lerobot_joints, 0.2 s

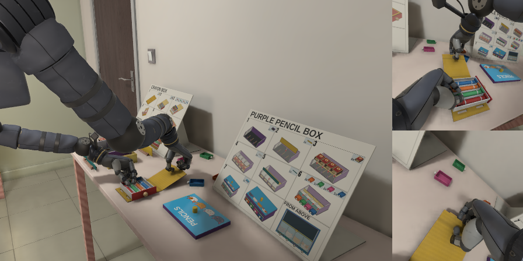R joints 35 3 -41 55 6 -66 50, 601 -84 24, -20 5 -98, 95 -24 -21, 10, tips 17 29 106, 18 65 108, 7 43 74, -10 40 66, -21 39 60. L joints 6 17 -36 78 75 -31 -5, 436 -11 25, -19 -75 -63, -97 25 -1, 0, tips 15 -37 125, 16 -58 126, 7 -44 74, -10 -40 66, -21 -39 60. Torso joints 814. Base. Camera -131 -782 506, 74 60 -29, 63 -77 0
{"right_j1.pos": 35.3, "right_j2.pos": 3.4, "right_j3.pos": -40.9, "right_j4.pos": 55.3, "right_j5.pos": 5.6, "right_j6.pos": -65.6, "right_j7.pos": 50.1, "right_grip.pos": 10, "right_thumb_x.pos": 17.2, "right_thumb_y.pos": 29.2, "right_thumb_z.pos": 105.9, "right_index_x.pos": 17.8, "right_index_y.pos": 64.6, "right_index_z.pos": 107.8, "right_middle_x.pos": 6.5, "right_middle_y.pos": 43.3, "right_middle_z.pos": 74.4, "right_ring_x.pos": -9.7, "right_ring_y.pos": 40.3, "right_ring_z.pos": 65.8, "right_little_x.pos": -20.7, "right_little_y.pos": 39.0, "right_little_z.pos": 59.7, "left_j1.pos": 6.1, "left_j2.pos": 17.4, "left_j3.pos": -35.6, "left_j4.pos": 78.4, "left_j5.pos": 75.4, "left_j6.pos": -30.8, "left_j7.pos": -5.4, "left_grip.pos": 0, "left_thumb_x.pos": 15.5, "left_thumb_y.pos": -37.4, "left_thumb_z.pos": 124.6, "left_index_x.pos": 15.7, "left_index_y.pos": -57.8, "left_index_z.pos": 125.9, "left_middle_x.pos": 6.6, "left_middle_y.pos": -43.6, "left_middle_z.pos": 74.0, "left_ring_x.pos": -9.8, "left_ring_y.pos": -40.2, "left_ring_z.pos": 65.7, "left_little_x.pos": -21.2, "left_little_y.pos": -39.1, "left_little_z.pos": 59.6, "t1.pos": 814.0, "forward.pos": 0.0, "left.pos": 0.0, "turn_left.pos": 0.0}

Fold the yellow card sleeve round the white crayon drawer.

{"right_j1.pos": 34.3, "right_j2.pos": 3.6, "right_j3.pos": -40.7, "right_j4.pos": 56.8, "right_j5.pos": 6.0, "right_j6.pos": -66.8, "right_j7.pos": 50.2, "right_grip.pos": 10, "right_thumb_x.pos": 17.1, "right_thumb_y.pos": 28.4, "right_thumb_z.pos": 106.2, "right_index_x.pos": 17.7, "right_index_y.pos": 64.0, "right_index_z.pos": 107.9, "right_middle_x.pos": 6.3, "right_middle_y.pos": 44.1, "right_middle_z.pos": 74.2, "right_ring_x.pos": -9.8, "right_ring_y.pos": 40.3, "right_ring_z.pos": 65.5, "right_little_x.pos": -20.3, "right_little_y.pos": 38.9, "right_little_z.pos": 59.8, "left_j1.pos": 6.3, "left_j2.pos": 16.9, "left_j3.pos": -35.9, "left_j4.pos": 76.7, "left_j5.pos": 75.5, "left_j6.pos": -30.6, "left_j7.pos": -6.4, "left_grip.pos": 3, "left_thumb_x.pos": 6.5, "left_thumb_y.pos": -36.8, "left_thumb_z.pos": 123.2, "left_index_x.pos": 13.0, "left_index_y.pos": -65.5, "left_index_z.pos": 127.4, "left_middle_x.pos": 6.6, "left_middle_y.pos": -43.5, "left_middle_z.pos": 74.0, "left_ring_x.pos": -9.9, "left_ring_y.pos": -40.3, "left_ring_z.pos": 65.7, "left_little_x.pos": -20.9, "left_little_y.pos": -39.1, "left_little_z.pos": 59.7, "t1.pos": 813.2, "forward.pos": -0.1, "left.pos": 0.0, "turn_left.pos": 0.0}
